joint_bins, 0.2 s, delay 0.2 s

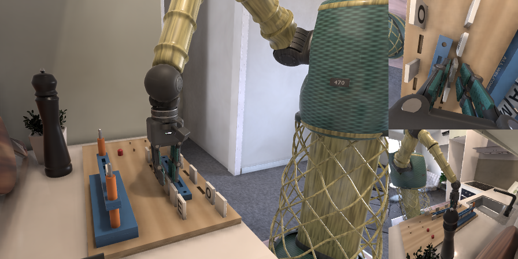R joints 129 14 10 96 -28 -37 -43, 791 -257 69, 0 0 -100, 88 -48 0, 23. Torso joints 730. Base. Camera 1230 187 381, -74 -60 -30, -63 78 0

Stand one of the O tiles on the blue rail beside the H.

128 128 128 128 128 128 128 53 128 128 128 128
